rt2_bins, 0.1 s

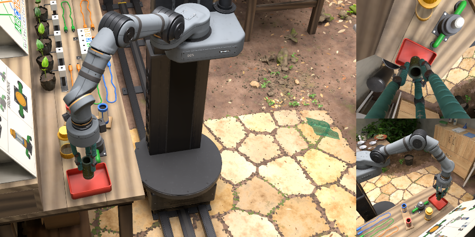R 457 -447 110, -1 1 -100, -95 30 1, 34. Base. Camera 1629 -484 1494, -68 20 -71, 23 97 5

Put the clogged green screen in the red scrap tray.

0 128 128 124 128 128 128 255 128 128 128
